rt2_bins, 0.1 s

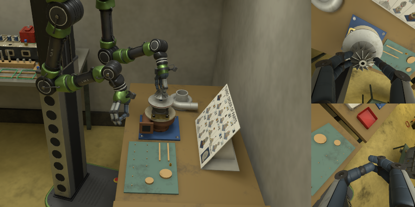R 356 -310 279, 19 -62 -76, -46 -74 49, 0, tips 0 15 130, 12 20 144, -12 20 143. L 438 87 248, 1 0 -100, 58 -82 0, 48, tips 0 33 146, 12 -31 146, -12 -32 146. Base. Camera 813 -1506 1184, -21 82 -53, 96 27 4

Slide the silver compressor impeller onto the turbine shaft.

0 128 128 128 128 128 128 255 128 128 128 128 128 128 128 128 128 127 128 126 128 128 128 188 128 128 128 128 128 128 128 128 128 128 128 128
